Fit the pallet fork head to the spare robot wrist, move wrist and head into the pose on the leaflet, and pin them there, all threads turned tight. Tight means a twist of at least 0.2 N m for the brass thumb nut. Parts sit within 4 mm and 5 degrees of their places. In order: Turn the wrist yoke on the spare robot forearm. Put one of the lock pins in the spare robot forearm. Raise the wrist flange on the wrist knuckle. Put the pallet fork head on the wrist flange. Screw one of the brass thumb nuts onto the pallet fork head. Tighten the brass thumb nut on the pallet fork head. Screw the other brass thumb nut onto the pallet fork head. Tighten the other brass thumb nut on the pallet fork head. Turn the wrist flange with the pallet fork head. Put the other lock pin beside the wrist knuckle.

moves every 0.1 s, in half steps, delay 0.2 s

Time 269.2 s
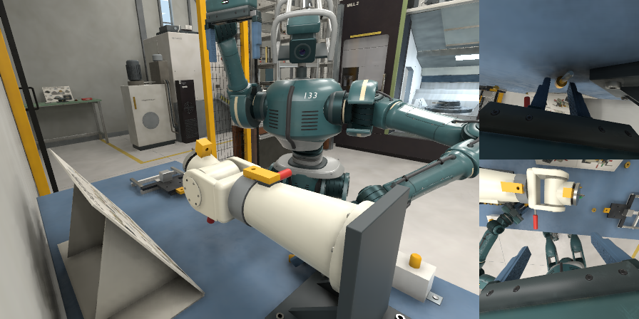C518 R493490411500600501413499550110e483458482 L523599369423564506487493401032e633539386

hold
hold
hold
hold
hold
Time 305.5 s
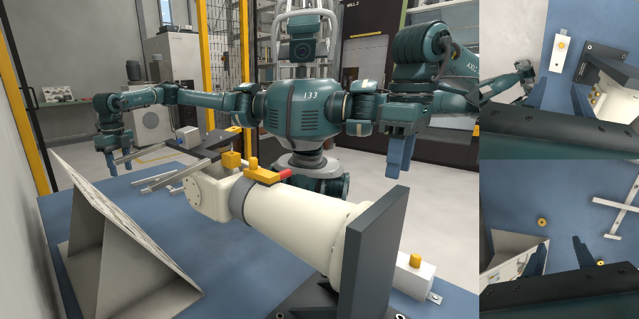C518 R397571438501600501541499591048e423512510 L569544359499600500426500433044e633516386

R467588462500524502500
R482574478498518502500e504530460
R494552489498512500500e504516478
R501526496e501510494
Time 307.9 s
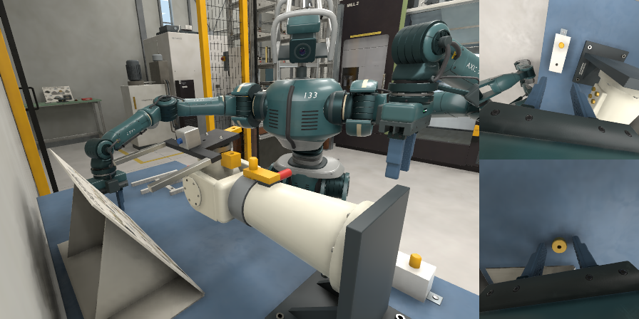C518 R389601430499600500559500580048e424525494 L569544359499600500426500433044e633516386

R500500500500500500460
R500500500500500500460
R500500500500500500462
hold
hold
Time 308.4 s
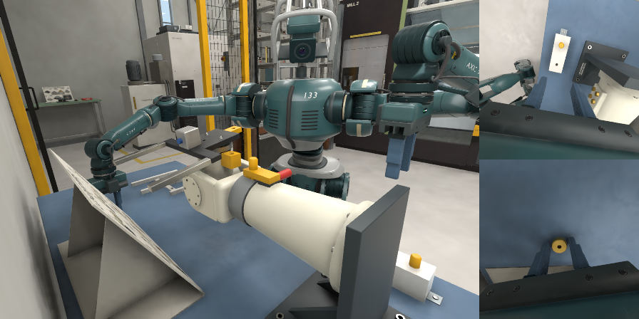C518 R389601430499600500559500580029e424525493 L569544359499600500426500433044e633516386

hold
hold
R500484500
R502466502500498500500
R511442515498490500500
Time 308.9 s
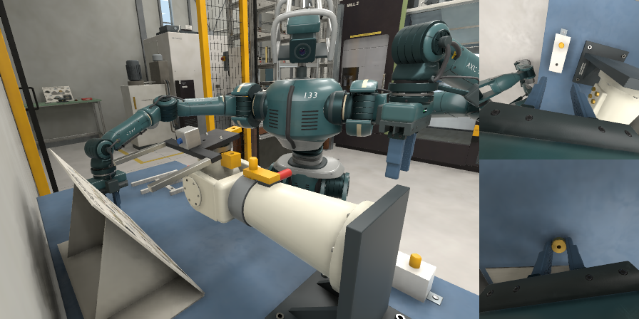C518 R390601430500600500559500581025e424525493 L569544359499600500426500433044e633516386

R524424530500480500500
R538414543500472500500
R546416553500466500500
R549418557502462498500
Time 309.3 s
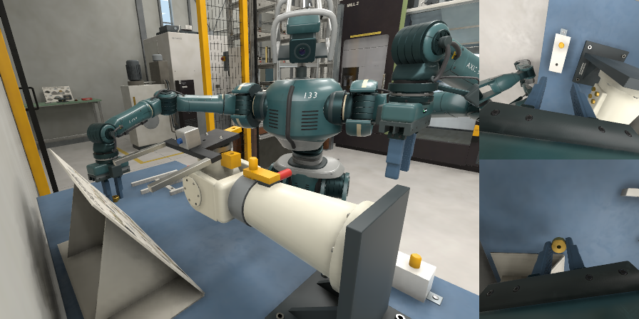C518 R393588434499600499551501586025e423520500 L569544359499600500426500433044e633516386

R549418557502460498500e504480570
R547418557502460498500e507484567
R549418557502462500500e508492561
R549418557502462500500e509498555
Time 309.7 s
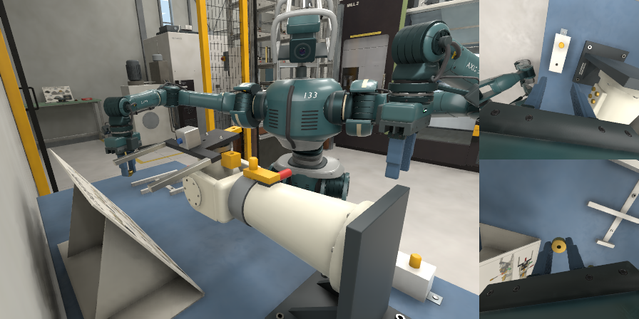C518 R403570446499600499526501597025e423515517 L569544359499600500426500433044e633516386

R549418557502460498500e510500551
R550418555502460498500
R551420551502462498500
R550426537502462498500
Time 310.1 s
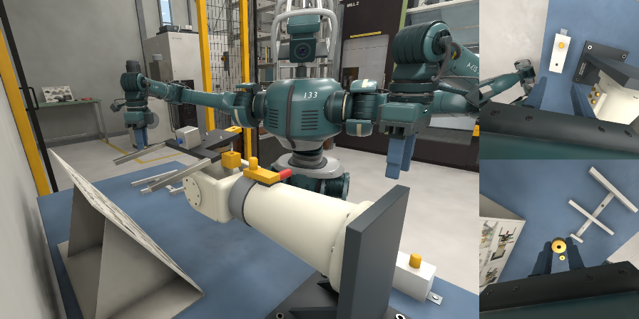C518 R415551459499600499494501600025e425514532 L569544359499600500426500433044e633516386

R552434517500460498500
R555444491500460500500
R556454467502462500500
R557464442502462500500e500452443
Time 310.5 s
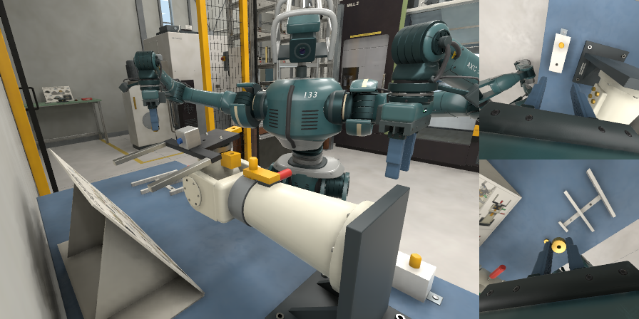C518 R425537463499600499467501594025e426511533 L569544359499600500426500433044e633516386

R559474424500462498500e504446431
R561478415500462500500e508448422
R560478410500462500500e512452413
R560480408498462500500e517458410
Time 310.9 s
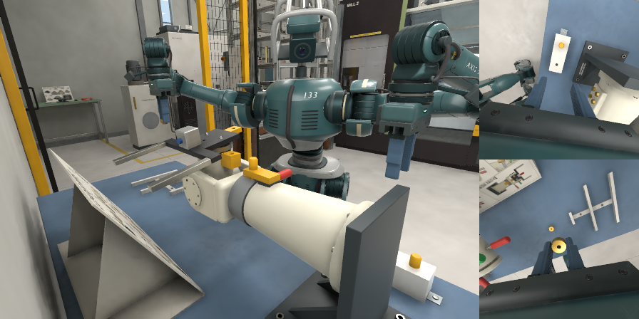C518 R437531449499600500442500582025e427501518 L569544359500600500426500433044e633516386

R560482408498462500500e523462409
R560482408498462500500e529466408
R560480408500462500500
R560480408500462500500
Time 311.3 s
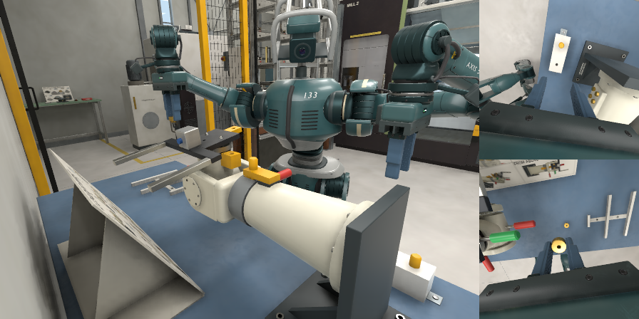C518 R450526429500600500422500562025e432492499 L569544359499600500426500433044e633516386

R560480410498462500500
R560480410498462500500
R558480408498462502500
R560482408500462502500e573488413
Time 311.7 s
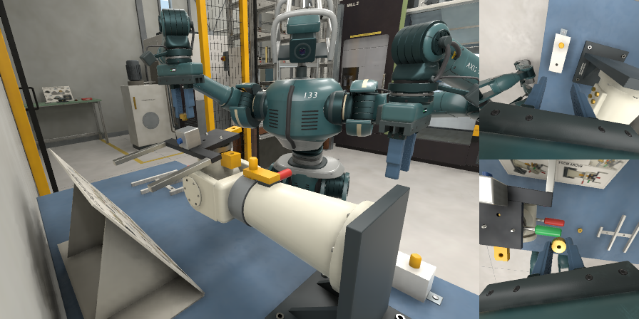C518 R461523412500600500409500541025e438489483 L569544359500600500426500433044e633516386

R561486415500462502500e578492418
R566500428498462500500e572502431
R569514443498466500500
R555518462498474502500
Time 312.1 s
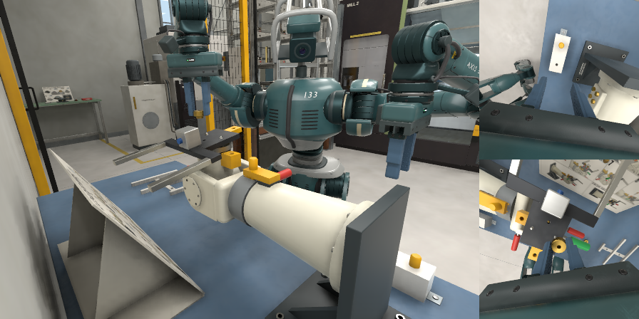C518 R476520392500600500401500511025e457488461 L569544358500600500426500433044e633516386

R537514479500484502500
R518508492
hold
hold
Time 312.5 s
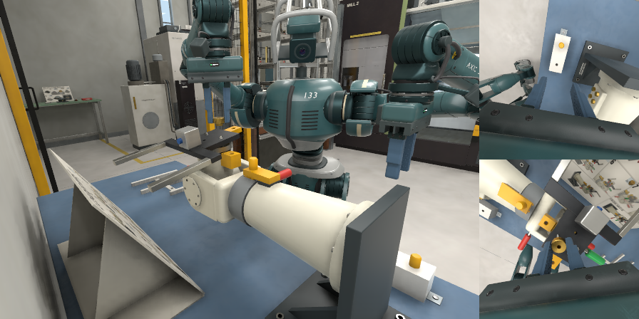C518 R485523386499600500400499497025e464489455 L569544359499600500426500433044e633516386

hold
R498502500500498498500
R498506502
R498510502500500498500
R500512502
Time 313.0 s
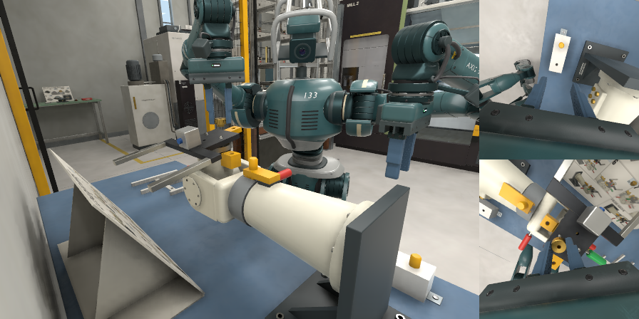C518 R485523386500600500400500497025e464489455 L569544359499600500426500433044e633516386

R500512500
R498512500
R498512500
R500510500
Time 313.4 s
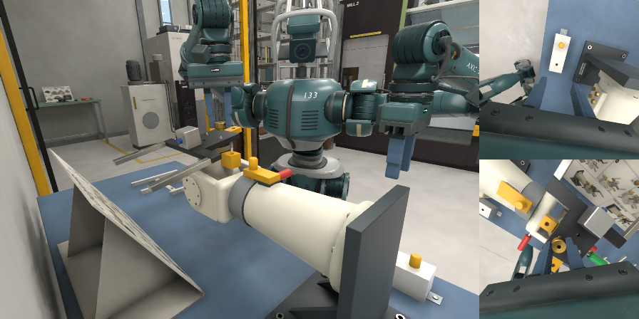C518 R485526386500600500400500497025e462491455 L569544359499600500426500433044e633516386

R500510500
R500512500
R500512500
R500512500
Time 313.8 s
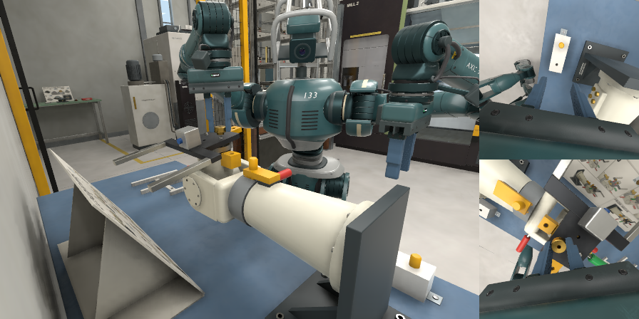C518 R484528386500600500400500497025e461492455 L569544359499600500426500433044e633516386

R500512500
hold
hold
R500504500500524500505
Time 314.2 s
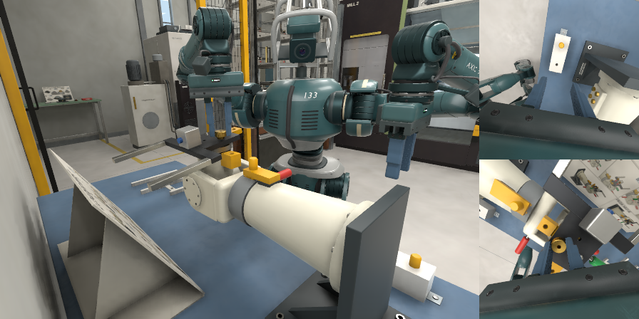C518 R485530387501600500400501497025e460492455 L569544359499600500426500433044e633516386

R500504500500552500500
R500504500502578500500
R500504500502596498500e505486505
R500504500502606498500
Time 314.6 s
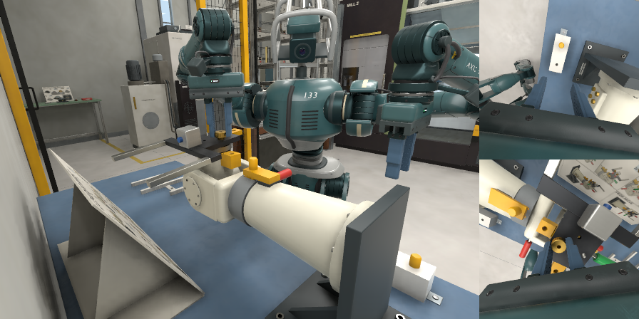C518 R485530386500600500401500514025e460492456 L569544359499600500426500433044e633516386

R500504500502608500500
R500504498502608500500
R500502498500608500500
R500502498500608500500e507484506
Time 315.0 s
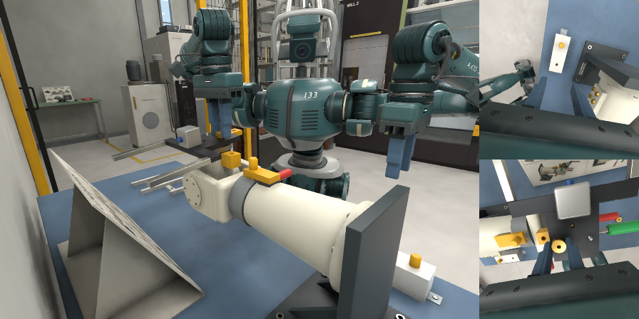C518 R485530386501600500436500576025e461489456 L569544359499600500426500433044e633516386

R498502498500608498500
R498502498500608498500
R498502498502608500500
R498502498502608500500e515482505
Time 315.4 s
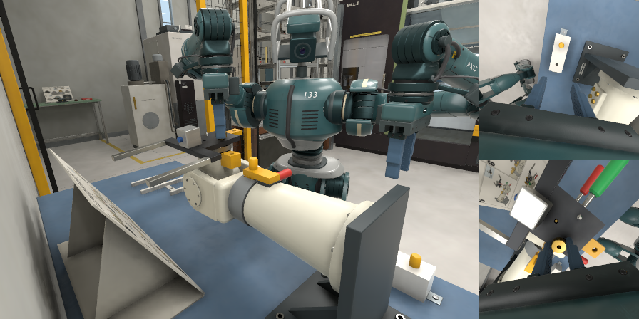C518 R485530386501600500518500598025e463486457 L569544359499600500426500433044e633516386

R498502500500608500500
R498502500500608500500
R498502500500606500500
R498502500502606500500
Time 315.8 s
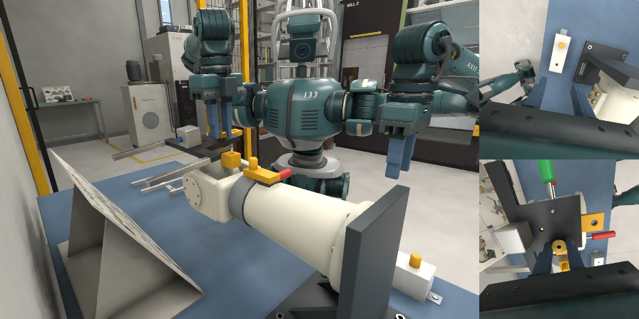C518 R485530386501600500582499557025e466483459 L569544359499600500426500433044e633516386

R498502500502608498500e518484504
R498502500500608498500
R498500500500606500500
R498500500502606500500
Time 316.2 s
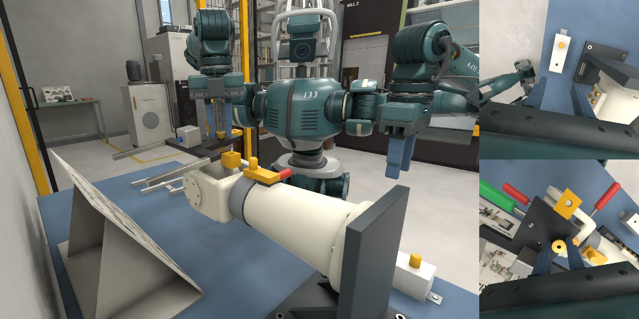C518 R485530386501600500598499482025e469479460 L569544359499600500426500433044e633516386

R500500500502608500500e508494502
R500500500500608500500
R500500500500606498500e500500502
R500500500500606498500e496504499
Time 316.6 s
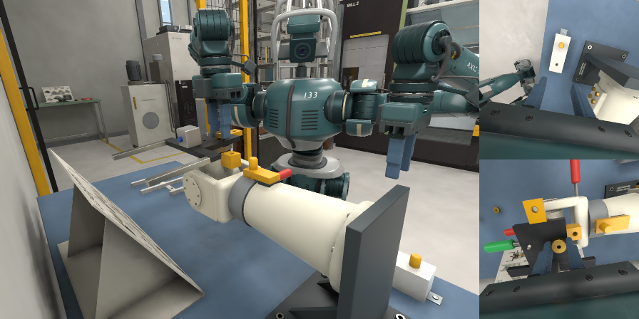C518 R484531386500600500565500424025e471478460 L569544359499600500426500433044e633516386

R500500500500608498500
R500500500500608500500e498500500
R500500500500608500500
R500500500500608498500
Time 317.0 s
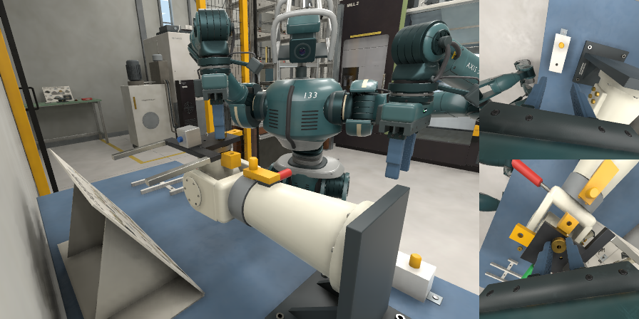C518 R484531386501600500493500400025e471478460 L569544359499600500426500433044e633516386

R500500500500604498500
R500500500502588500500
R500500500502562500510
R500500498500512500508
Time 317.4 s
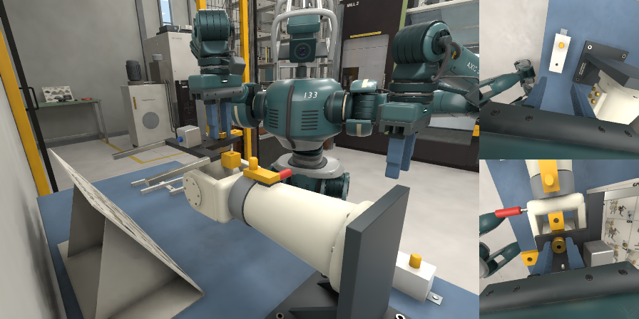C518 R484531387501600500425500434025e472476461 L569544359499600500426500433044e633516386

R500500498500462500500
R500500500500424500500
R500500500498402500500
R498502500498392500500
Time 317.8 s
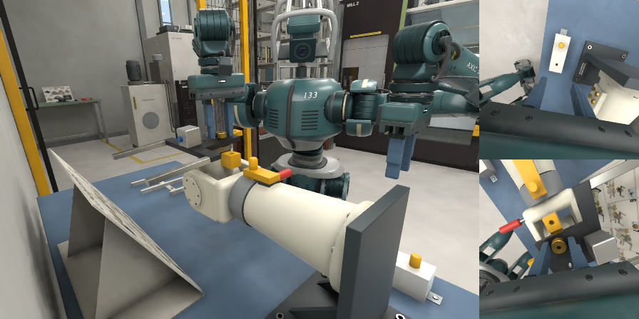C518 R484531386500600500421500438033e472477460 L569544359499600500426500433044e633516386

R498502500500390502500
R500500500500390502500
R500500500500390502500
R500500500498390500500
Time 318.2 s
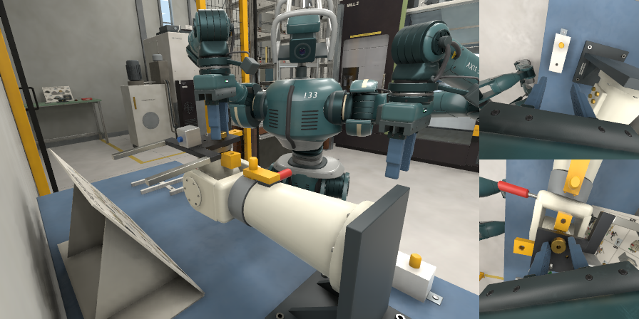C518 R484531386501600500478500403033e469479460 L569544359499600500426500433044e633516386

R500500500500390500500
R500500500500390500500
R502500498500392502500e494510499
R500500498498392500500
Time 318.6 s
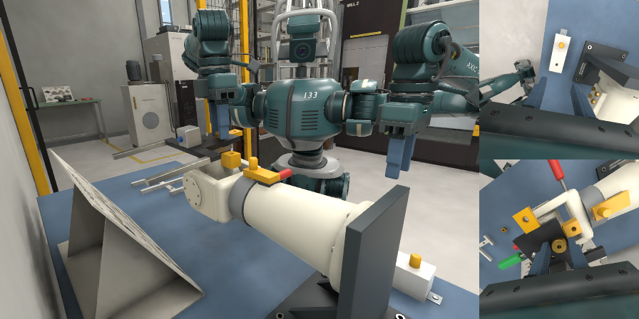C518 R484531386501600500563500422033e465484458 L569544359499600500426500433044e633516386

R502500500498390500500
R500502500500390500500
R500500500498390502500
R500500500498390502500
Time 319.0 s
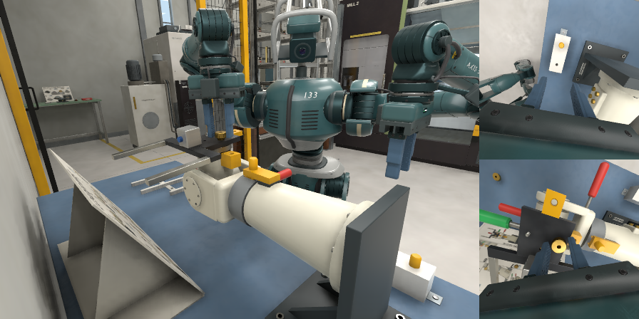C518 R485531386501600500600499491033e463487457 L569544359499600500426500433044e633516386

R500500502500390500500
R502502500500390500500e497510495
R500500500500390500500
R500500500498390500500
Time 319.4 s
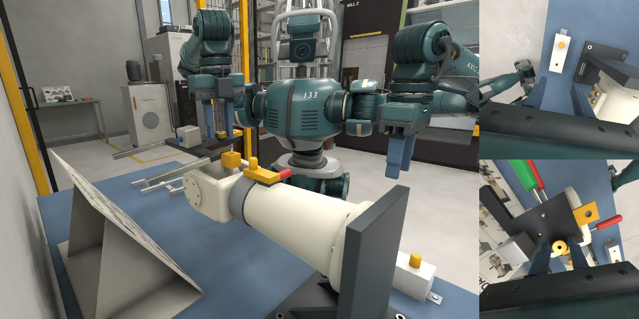C518 R485531386501600500576499565033e461490456 L569544359499600500426500433044e633516386

R500500500498392500500
R500502500498392502500
R500500502500390502500
R500500502500390500500
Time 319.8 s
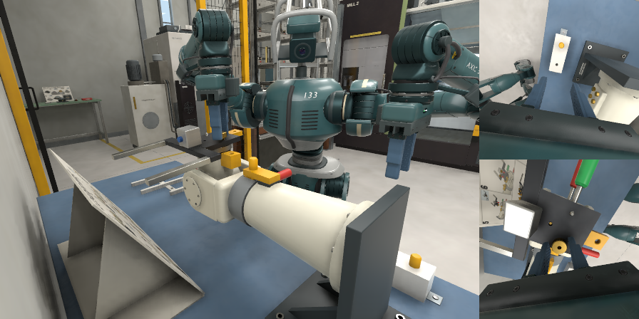C518 R485531386501600500516500599033e460492455 L569544359499600500426500433044e633516386

R500500500500390500500e498506498
R498500500498390500500
R500500500498390502500
R500502500500390502500
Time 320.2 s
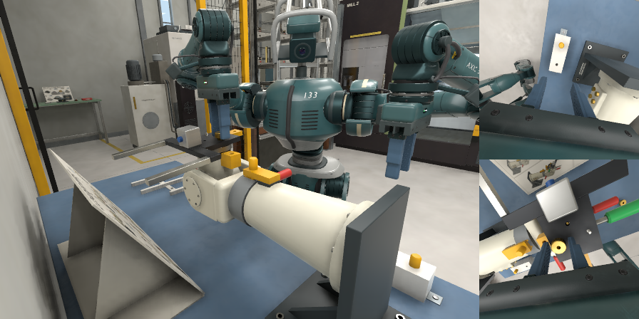C518 R484531386501600500440500580033e459494455 L569544359499600500426500433044e633516386

R500500500500394502500
R500500500500410500500
R500500500500432500500
R500500500500462500500
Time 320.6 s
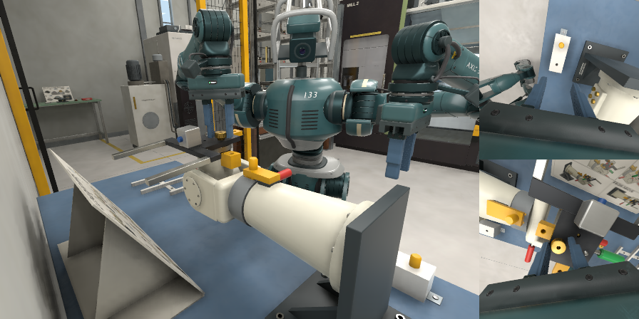C518 R484531386500600500400500505033e459497454 L569544359499600500426500433044e633516386

hold
hold
hold
R500500500500526500488
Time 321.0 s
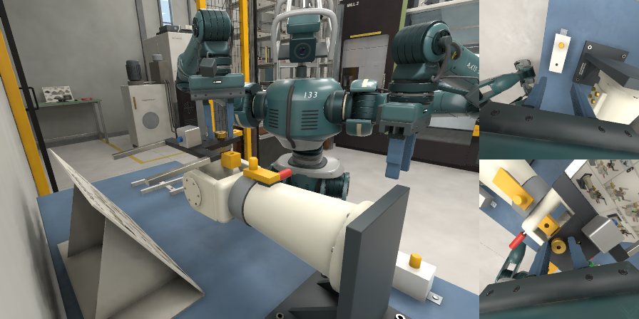C518 R485531386501600500402501482033e459497453 L569544359499600500426500433044e633516386

R500500500500552500500
R500500500500580500500
R498500500500598500500e503486505
R498500500500608500500
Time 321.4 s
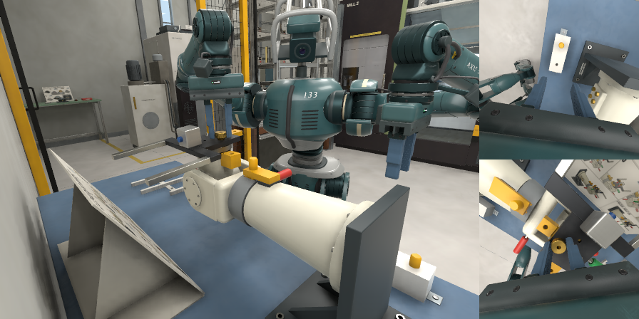C518 R485531386500600500400500500025e459497453 L569544359499600500426500433044e633516386

R498500500502610498495
R498500500502610498500
R498500500500610500500
R498500500500610500500
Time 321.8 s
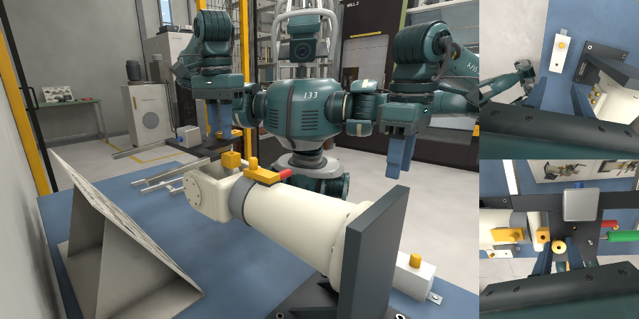C518 R485531386500600500427500568025e460495454 L569544359499600500426500433044e633516386

R498500500500610500500e505482507
R498498500500610500500
R498498500502610500500
R498498500502608500500
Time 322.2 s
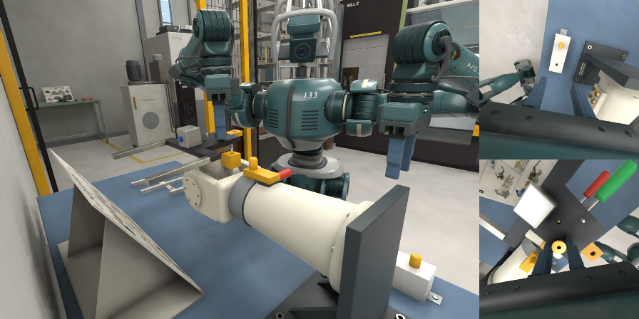C518 R485531386501600500497500600025e460492455 L569544359499600500426500433044e633516386

R498498500500610500500
R498498500500610500500
R498498500500610500500
R498498500500610500500e509480508
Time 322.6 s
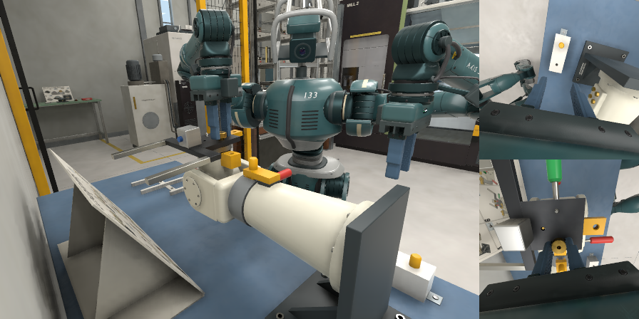C518 R485531386500600500577500564025e462489456 L569544359499600500426500433044e633516386

R498498500500610498500
R500498500500608498500
R500498500502610498500
R500498500502610500500
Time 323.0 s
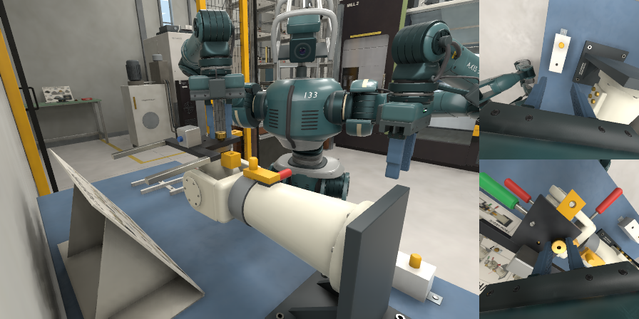C518 R485531386500600500600500500025e463487457 L569544359499600500426500433044e633516386

R500498500500610500500
R500498500500608500500e515480507
R500498500500610500500
R500498500500610498500
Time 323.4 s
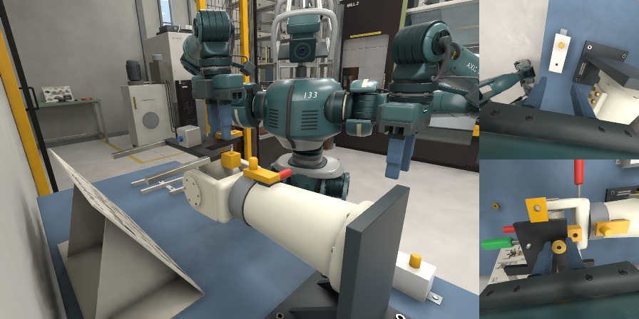C518 R484531386500600500562500422025e466483459 L569544359499600500426500433044e633516386

R500498500500610498500
R500498500500610500500
R500498498500608500500
R500498498500608498500e523482505
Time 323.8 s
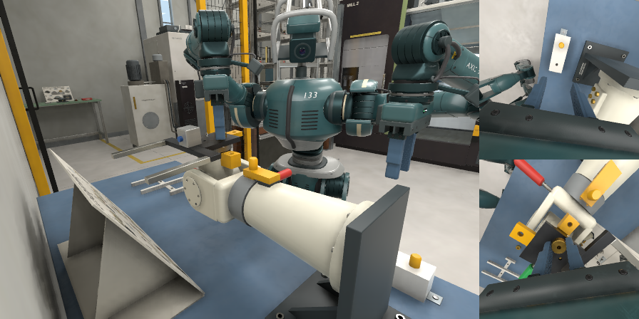C518 R484531386501600500497500400025e467481459 L569544359499600500426500433044e633516386

R500496498500606498500
R500496498500590500500
R500496498500564500510
R500496498500514500508
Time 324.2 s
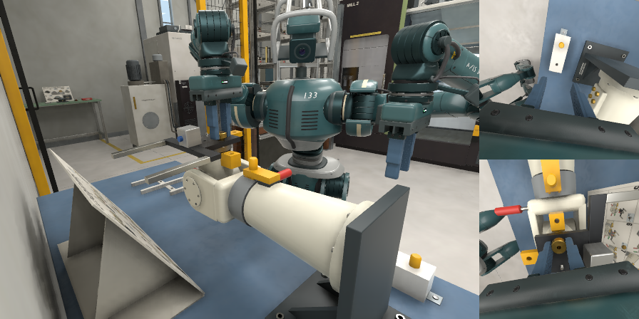C518 R484531386501600500427501431025e472477460 L569544359499600500426500433044e633516386

R500498500500464500500
R500502500500424500500
R500502500500400500500
R500502500500392502500
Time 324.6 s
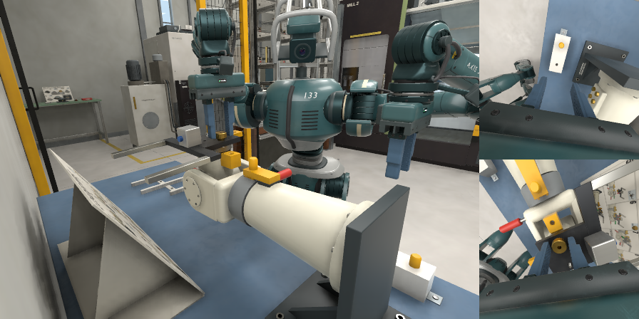C518 R485530386501600500422500437033e472477460 L569544358499600500426500433044e633516386

R500500500498390502500
R500500502498390500500
R500500500500390500500
R500502500500390502500e491512496
